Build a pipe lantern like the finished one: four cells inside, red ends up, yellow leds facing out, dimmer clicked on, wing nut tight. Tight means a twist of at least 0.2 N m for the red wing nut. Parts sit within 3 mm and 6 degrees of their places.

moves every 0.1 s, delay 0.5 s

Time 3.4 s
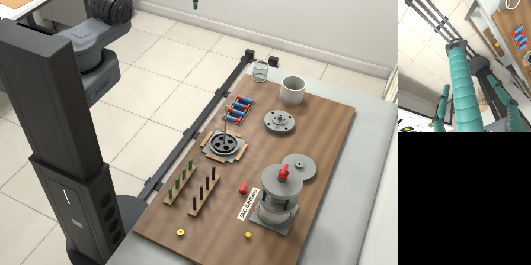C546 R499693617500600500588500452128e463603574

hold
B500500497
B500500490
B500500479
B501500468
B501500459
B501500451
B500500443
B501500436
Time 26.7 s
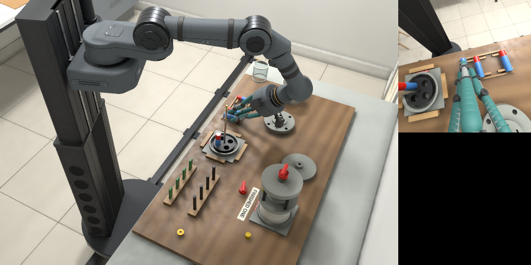C546 R534754519439572534510464593021e541659499

R504492485523473488500
R503494484524474488500
R503495484524474488500
R502496483524473488500
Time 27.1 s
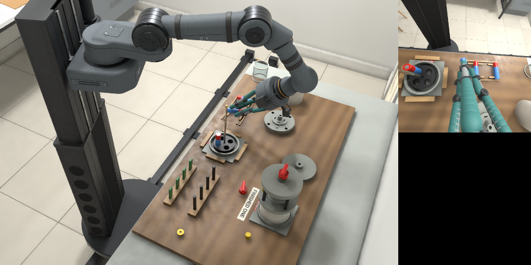C546 R535745515439572534480444581021e539650496

R502497483523473488500
R501498483523473488500
R500498483523473487500
R498499483524473487500
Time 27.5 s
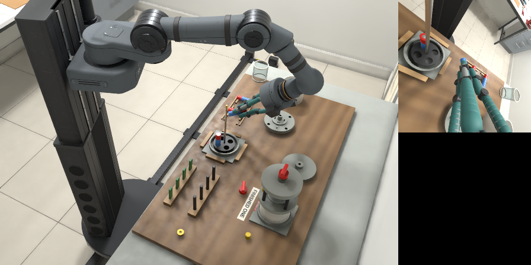C546 R537741508439571534442430541021e538650492

R497500482524473488500
R497500483523473488500
R496500483523473488500
R495500483523473488500
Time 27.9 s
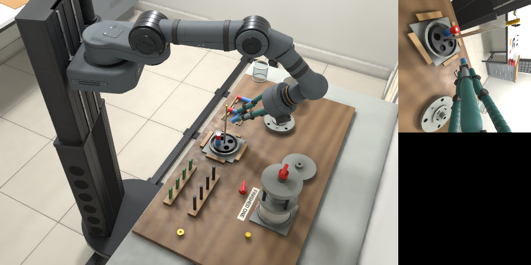C546 R538740501439571534422438488021e537652487

R494501484524474488500
R493502484524473488500
R492502484523473488500
R491502485522475489500
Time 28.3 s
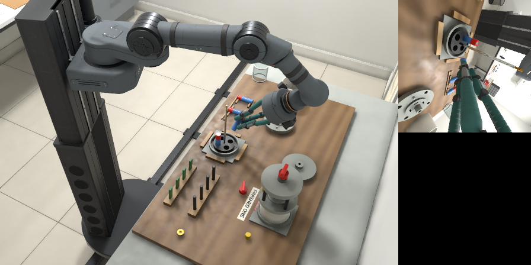C546 R536740493439571534428467439021e536653481

R489503485520477490500
R488506488514484493500
R489508492508491496500
R493511496503496498500
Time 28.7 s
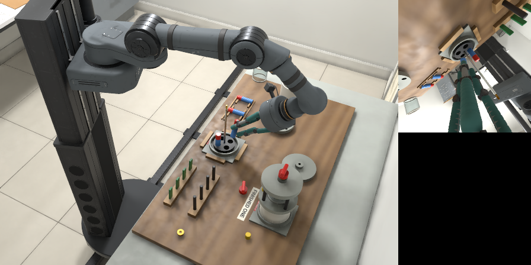C546 R533740486438571534458506410021e534653476

R498513499
R501508500
R501503500
hold
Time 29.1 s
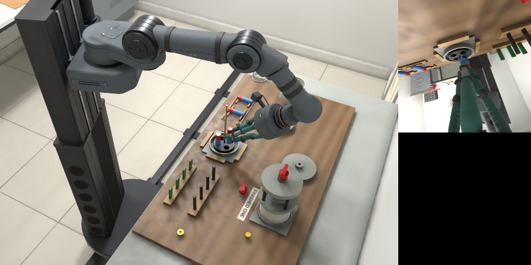C546 R529742480438571534487534407021e532653471

hold
hold
hold
hold
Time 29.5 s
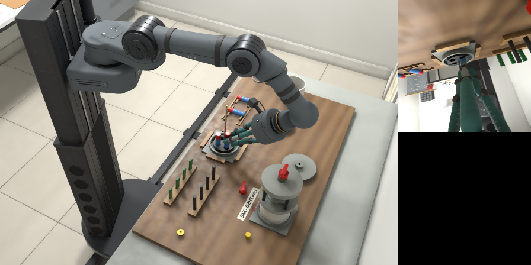C546 R528746479438571534490535407021e531656470

R499500500
R499501501
R500504501501499500500
R500507500
R500505500500500500500
hold
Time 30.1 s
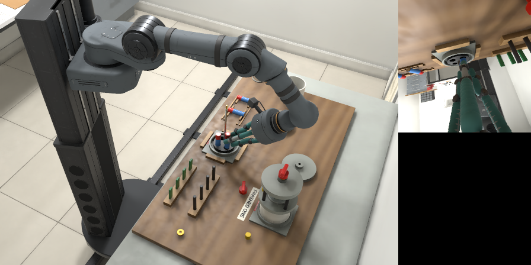C546 R528747479438571534490535407021e531656470

hold
hold
R500504500
R500507500500500500510
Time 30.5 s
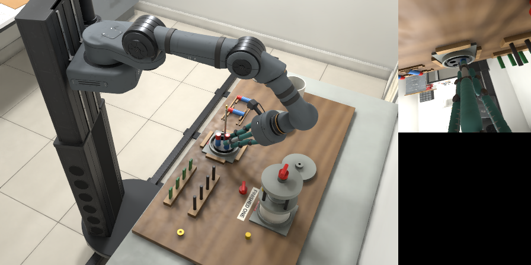C546 R527749480438571534490536407021e532658470

R500505500500500500505
R500502500
hold
hold
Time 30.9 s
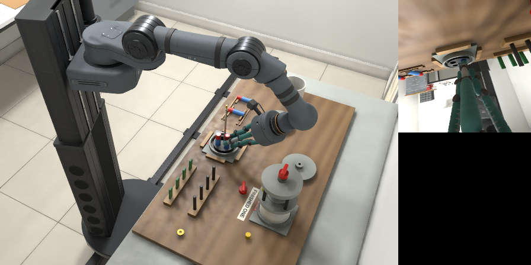C546 R527749480438571534490536407021e532658471

hold
hold
hold
hold
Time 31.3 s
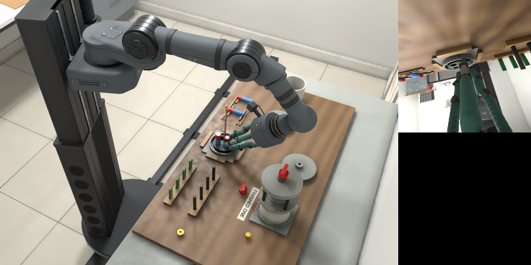C546 R527751480438571534490536407031e532660471

R507492496
R514484494
R518479499501497496500
R519478507502493491504
R516481518504487485500e498456514
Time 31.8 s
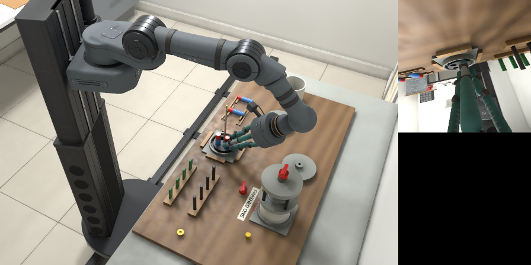C546 R527751480438571534490536407026e532660471

R512485526505482479500e490444518
R509488530504478476500e482441524
R507490531502476475500
R506492532501474475500
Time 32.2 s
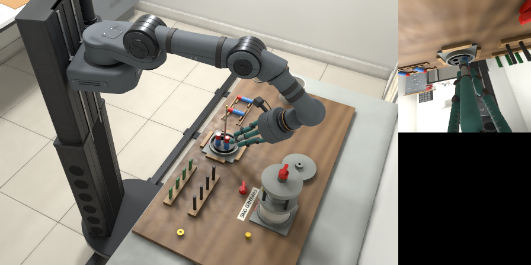C546 R534744479440573532495537407027e532658471

R505494532499472476500
R504495532497472478500
R504496533495472479500
R504498533492471480500
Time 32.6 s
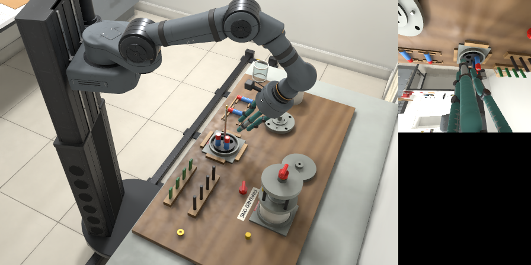C546 R539737490459589521534537414030e528635480

R503499533490470481500
R503499533489472483500
R502500531488474485500
R502502531486474486500
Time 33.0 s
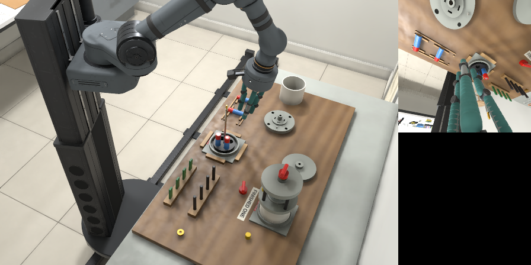C546 R541735504487599506576514437030e516617494

R502503532483474486500
R503504534481474486500
R503506535479474486500e475530544
R503510534477475487500
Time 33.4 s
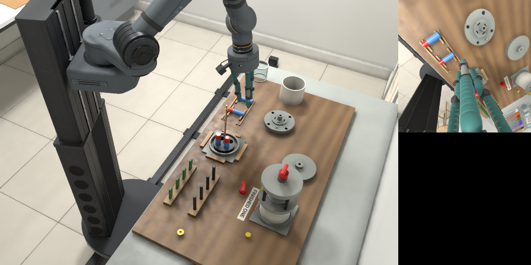C546 R542734519516598490596482476030e506610511

R502515533477478489500
R502521527482484492500
R502527518489491495500
R501527508495496498500
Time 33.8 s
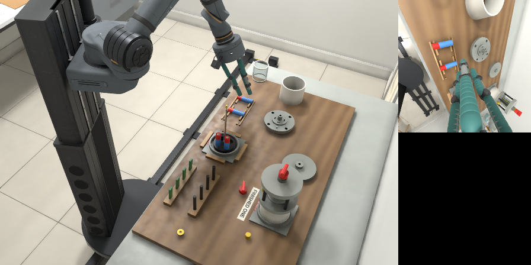C546 R543736533541588476590463522030e495618527

R500521502
R500513499
hold
hold
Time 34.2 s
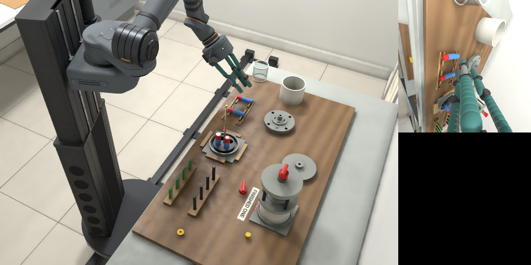C546 R544744546561572467574464557030e489634548

R500500500
hold
hold
R500501500
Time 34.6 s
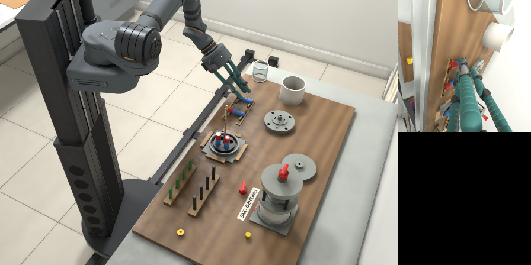C546 R544752547562571466573465559030e489645554

R501505500
R501510499
R501512499
R501511500
R500507500
hold
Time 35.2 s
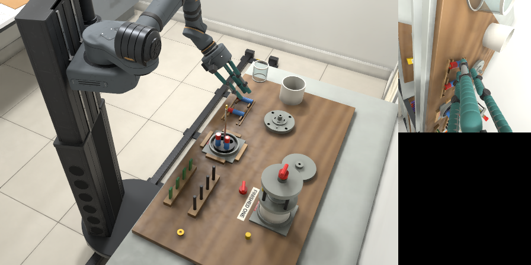C546 R544752547562571466573465559030e489645553

hold
R500500500500500500482
hold
hold
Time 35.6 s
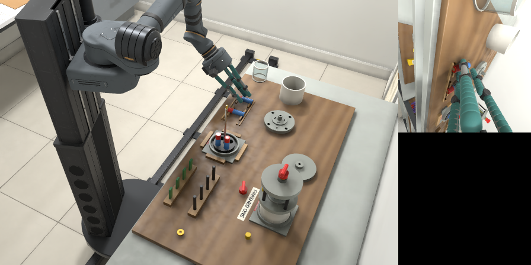C546 R545757547562571466573465559030e490649554

hold
hold
hold
hold
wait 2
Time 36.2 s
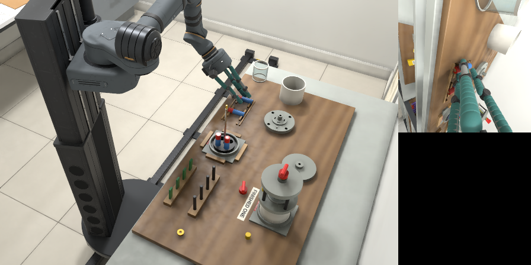C546 R545757547562571466573465559030e490650554

hold
hold
hold
R500490500
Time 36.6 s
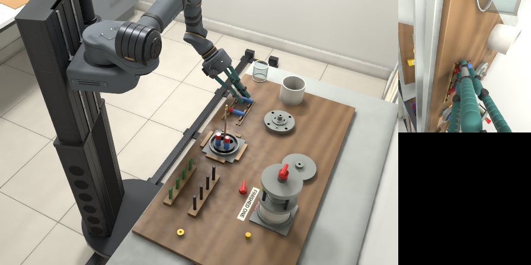C546 R545757547562571466573465559022e490650554

R499479499499500501500
R498473495495497504500
R497472488490494508500
R495476482484490514500
R494482478479487520500
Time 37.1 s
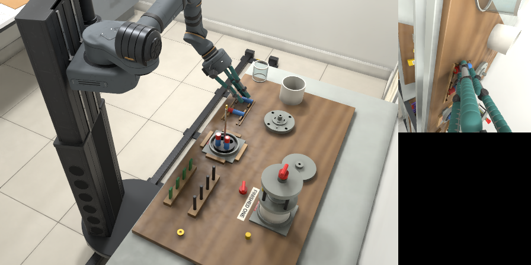C546 R545757547562571466573465559021e490650554

R494487476478485523500
R493490474479484523500e518484498
R493492473481484524500
R492494472482483525500
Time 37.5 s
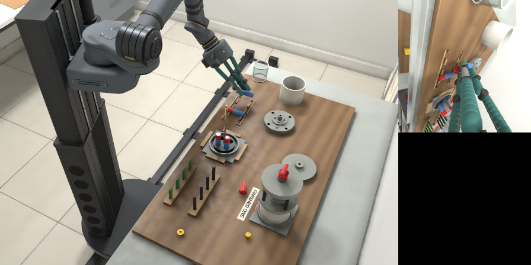C546 R544745544558573463570478567021e491638552

R493496474484483527500
R493497474485483527500
R493497473487483528500
R492498472489482528500
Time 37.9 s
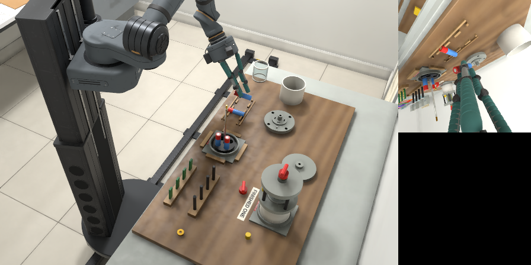C546 R541739533541577452552524582021e498628551

R492499472490482529500
R493500472491483529500
R493501473493483530500
R493502473495483531500
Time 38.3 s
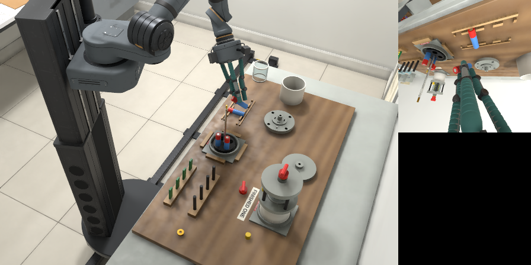C546 R537738521523579442513556582021e507624551

R492504471497484530500
R493506472498486527500
R494510476499490519500
R495514482500494511500
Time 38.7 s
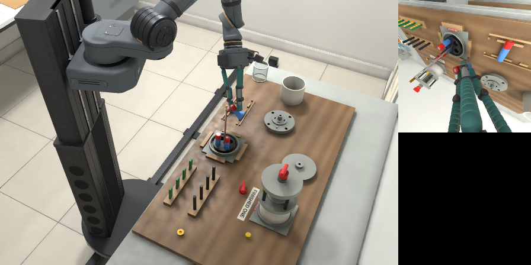C546 R534737508504576436465561571021e518624548

R496515490
R499515497500499501500
R501509500
hold
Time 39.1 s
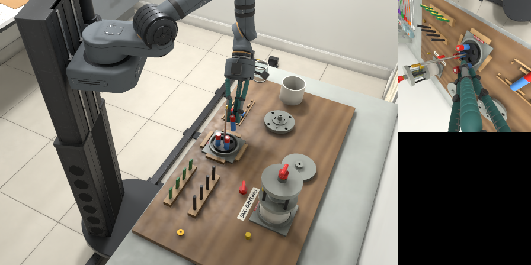C546 R530740496486572432428540557021e528628541

hold
R499500500
hold
hold
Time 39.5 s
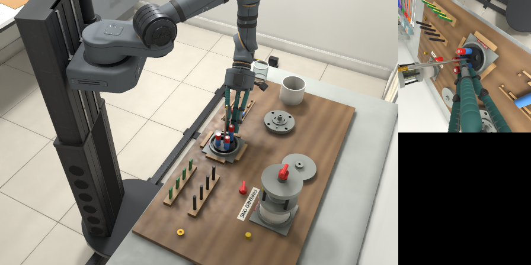C546 R529746492483571431423535554021e531636539

hold
R500500499
R500501498
R500505498
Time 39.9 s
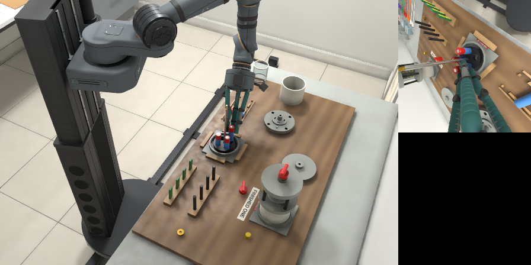C546 R529747492484571431424535554021e532636539

R500508500
R500506500
hold
hold
hold
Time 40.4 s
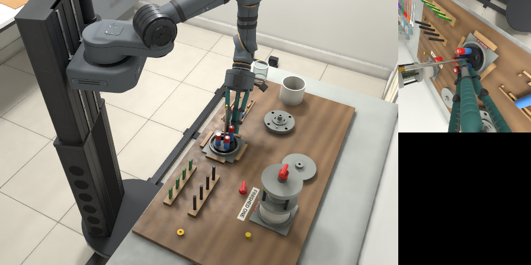C546 R529747492484571431424535554021e532636539

R500503501
R500507501500500500510
R500506500500500500505
hold
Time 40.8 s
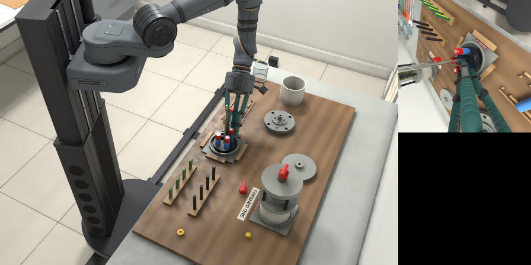C546 R529749492484571431424535554021e532639539

hold
hold
hold
hold
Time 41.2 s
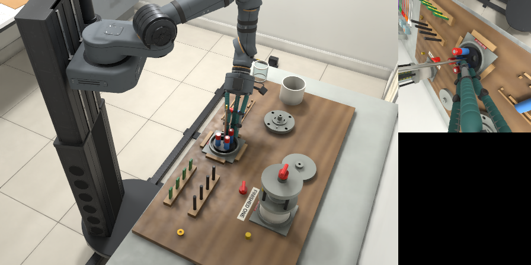C546 R529751492484571431424535554022e533640539

hold
hold
hold
R502493506
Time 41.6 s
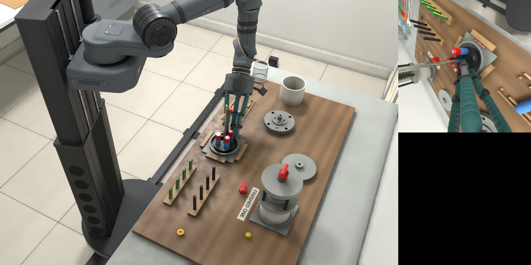C546 R529751492484571432424535554026e533640539

R503486514500499499500
R504480523502496495500
R505477529504492489500e470469516
R506478535507487482500e456466517
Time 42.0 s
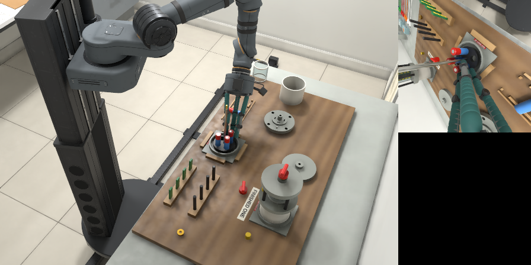C546 R529751492484571432424535554026e533640539

R505482537510483478503e449469516
R505490540511482476500
R505499542511482476500e450500519
R505509540511483477500
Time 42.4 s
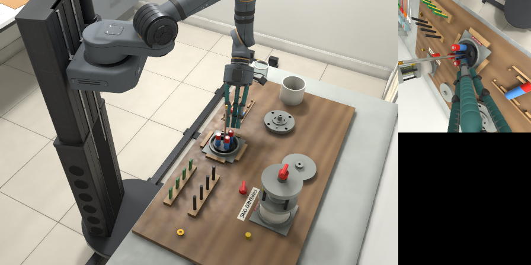C546 R531744499491573433423538552026e529634543

R505517534510485480500
R503523523508490487500
R501526513504494494500
R502523506
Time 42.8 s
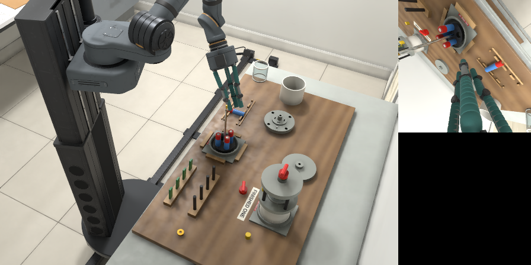C546 R533738516534578447428558539029e508622551

R501517502
R500509500501500500500
hold
hold
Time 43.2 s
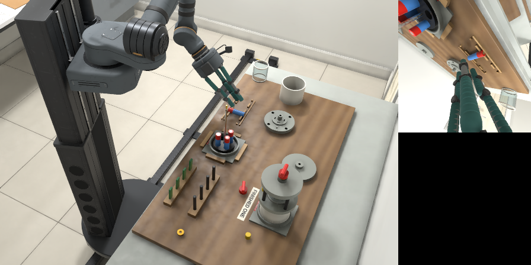C546 R535746528561571465438571534029e491633557

hold
hold
R500505500
R500511500
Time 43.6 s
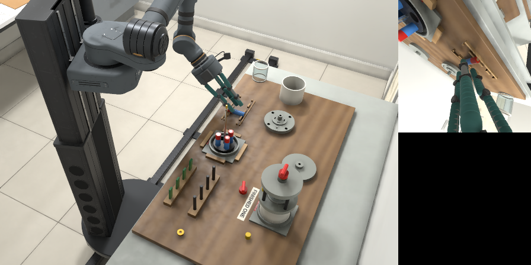C546 R535752529562570466438571533029e491641560

R500512500
R500510500
R500506500
hold
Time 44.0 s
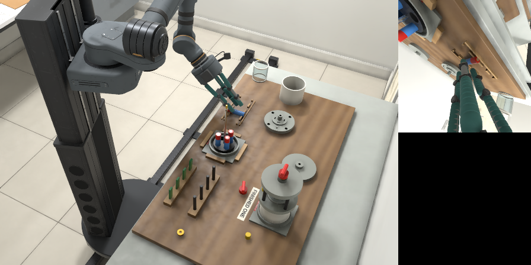C546 R535752529562570466438571534029e491641560

hold
R500500500501500501490
hold
R500500500500500500500
